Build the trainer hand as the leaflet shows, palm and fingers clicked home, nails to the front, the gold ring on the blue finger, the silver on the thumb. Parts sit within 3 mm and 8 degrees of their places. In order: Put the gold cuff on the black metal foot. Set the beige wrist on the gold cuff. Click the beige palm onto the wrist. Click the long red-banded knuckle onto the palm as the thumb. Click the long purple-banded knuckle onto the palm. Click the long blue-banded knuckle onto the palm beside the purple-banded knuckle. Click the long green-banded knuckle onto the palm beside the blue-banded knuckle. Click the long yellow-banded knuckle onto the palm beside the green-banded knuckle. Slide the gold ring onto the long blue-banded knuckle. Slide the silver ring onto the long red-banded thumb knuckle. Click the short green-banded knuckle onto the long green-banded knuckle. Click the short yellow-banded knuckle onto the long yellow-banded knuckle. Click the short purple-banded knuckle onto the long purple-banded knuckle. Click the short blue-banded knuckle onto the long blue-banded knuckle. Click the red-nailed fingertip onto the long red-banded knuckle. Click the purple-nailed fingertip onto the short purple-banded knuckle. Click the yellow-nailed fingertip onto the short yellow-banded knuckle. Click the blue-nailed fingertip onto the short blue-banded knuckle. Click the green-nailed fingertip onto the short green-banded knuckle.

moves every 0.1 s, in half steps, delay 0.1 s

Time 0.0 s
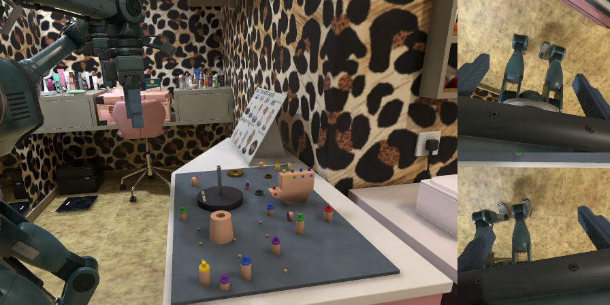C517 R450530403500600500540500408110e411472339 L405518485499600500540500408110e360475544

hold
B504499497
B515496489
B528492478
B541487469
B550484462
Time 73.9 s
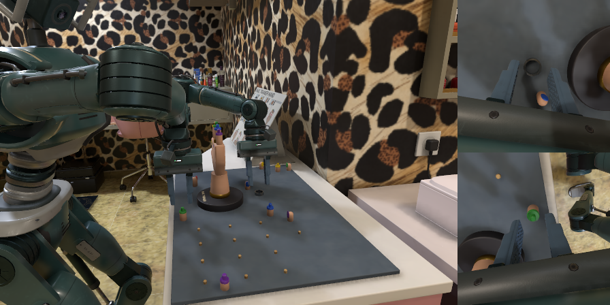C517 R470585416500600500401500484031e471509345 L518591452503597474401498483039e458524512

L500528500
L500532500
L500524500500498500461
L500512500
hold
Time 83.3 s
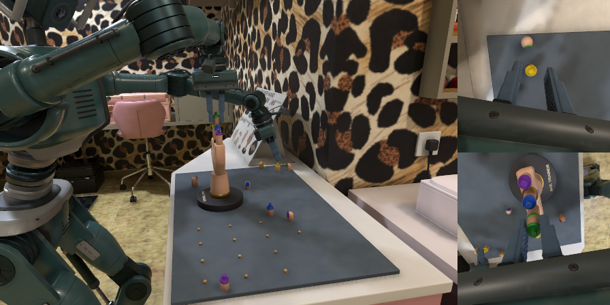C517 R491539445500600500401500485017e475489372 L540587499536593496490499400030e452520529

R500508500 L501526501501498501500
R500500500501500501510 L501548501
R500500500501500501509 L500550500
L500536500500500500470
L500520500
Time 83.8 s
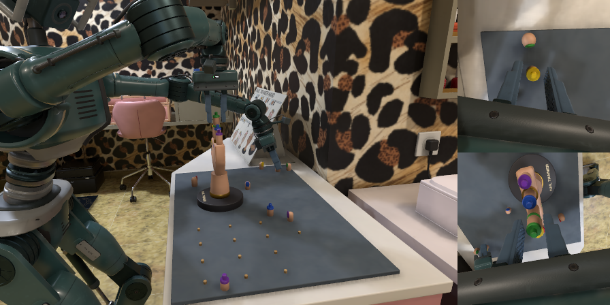C517 R491539445500600500401500485026e475489372 L540596499536593497491500400030e452524527

R500498500
hold
hold
hold
R500496500
R500478500
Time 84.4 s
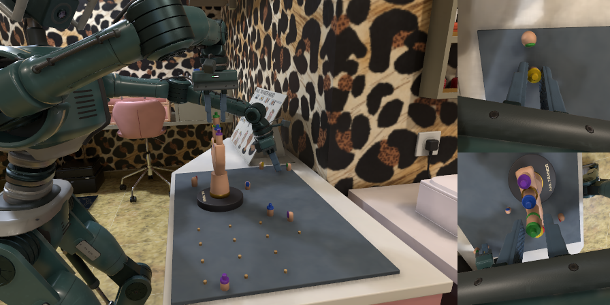C517 R491539445500600500401500485026e475489372 L540598499536593496491500400016e452526527

R500458497
R500450489
R502458476 L500496500
R503482451 L497478497500502500500
R504512425499500499503 L493458493500504500500
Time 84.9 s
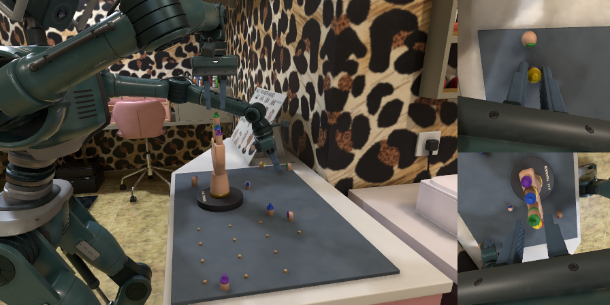C517 R491529442500600501401500485026e473485370 L540597499536593496491500400016e452525527

R506542410e485522416 L475442476500518500500
R508562403e480532407 L458432457500532500500e484456539
R505568400 L444424443500542500500
R505568400 L436420434500548503500
R507568401 L432422432500550503500
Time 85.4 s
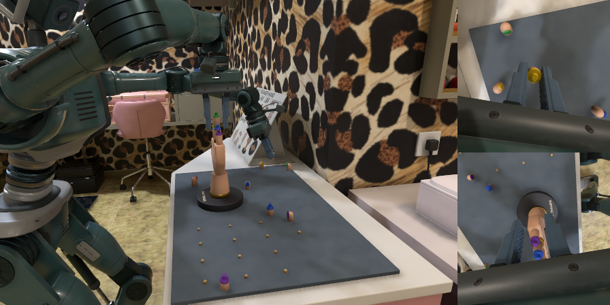C517 R493541418500600500401500485029e469492348 L532581491535593489470500405016e449516535

R507570401 L430420434499552501500
R505570400 L430420434499552501500e487460512
R507568401 L432420432499550501500e493464504
R507568401 L431420431501550501500e497470497
R507568401 L429420432501552501500e500468492
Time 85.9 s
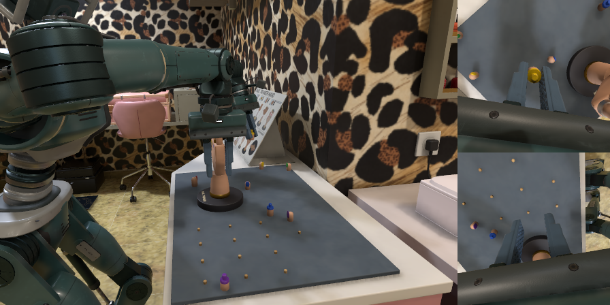C517 R495560391500600500401500485029e457504326 L514559473526593474430500429016e445507539

R505568400 L429420432499552501500e503468486
R505568400 L430422434499550501500e506468480
R507564407 L437430441500546503500
R506558418500498500500 L445440450501540501500
R504546442 L460464463500530500500
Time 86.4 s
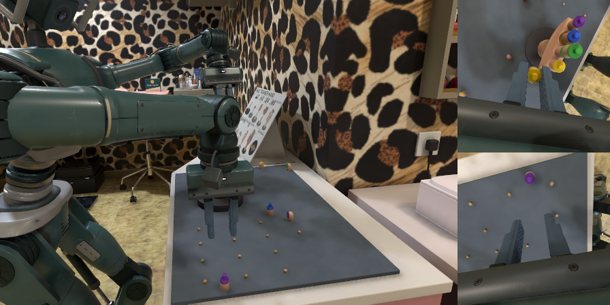C517 R496578364500600500401500485029e442513313 L496538456511593465405499467016e446498535

R503532465 L474492475499520501500
R502516485 L488516490
L497528497
L500520500500500500500
hold
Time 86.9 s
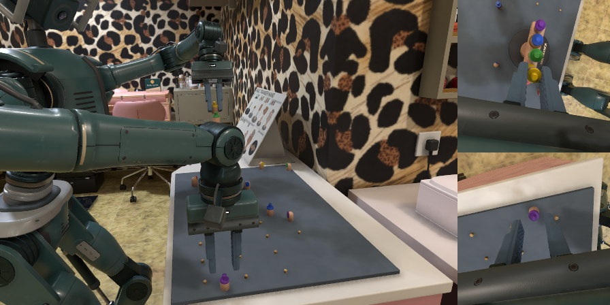C517 R497586355500600500401500484029e438515311 L489536450505593464401499483016e447498533

R500500500 L500500500
hold
L500502500
L500512500
L500524500499500499500
L500524500
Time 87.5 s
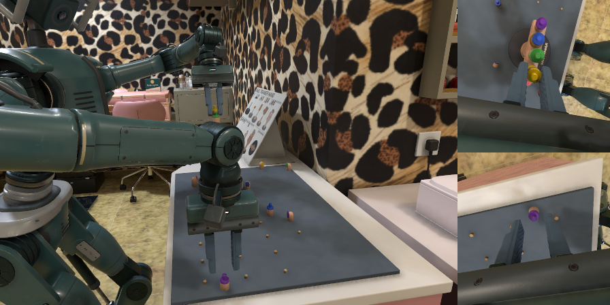C517 R497586355500600500401500484029e438515311 L489539450505593464401499483016e447499533

L500518500
L500514500
L500514500e499500501
L500516500
L500518500
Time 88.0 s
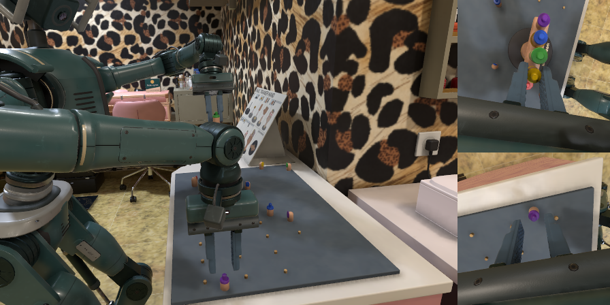C517 R496586355500600500401500484029e438515311 L489543450506593463401500483016e447502534

L500520500
hold
hold
R501524501 L500510500
R501544501 L500504500501500501510
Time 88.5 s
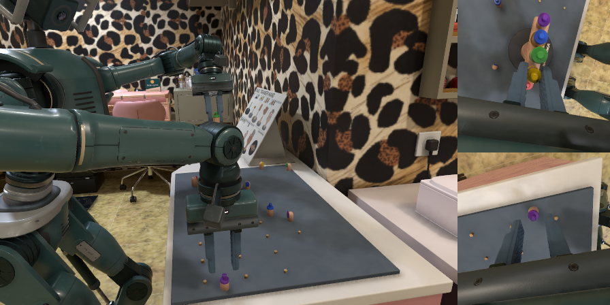C517 R496586355500600500401500484029e438516311 L489543450507592462401500483016e447502535

R501546501e514504506 L500502500501500501509
R500532500500502500471e510500505
R500516500
R500506500
hold
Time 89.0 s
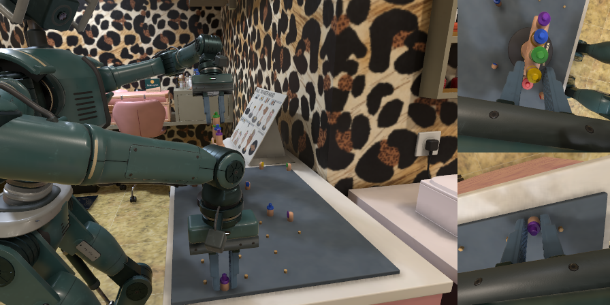C517 R497595355500600500401500485015e441517312 L489544450506593463401500483025e447502535

hold
hold
L500496500
L500476500
L500456500
L494448505504500502500
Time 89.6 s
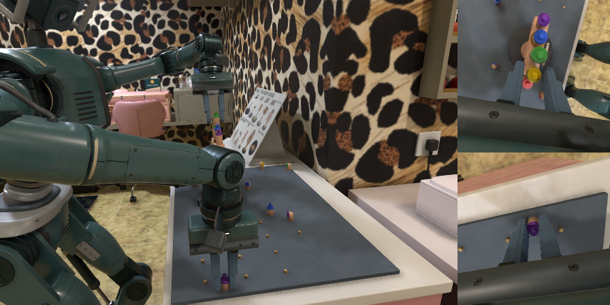C517 R497595355500600500401500485015e441517312 L489541450506593463401500483025e447501534

R500496500 L487456515508498503500
R500476503 L470484533517496504500
R500456511 L454516548524494505506e479478519
R498442540 L454552548524494505500e481492523
R497438568 L462582541521494505500
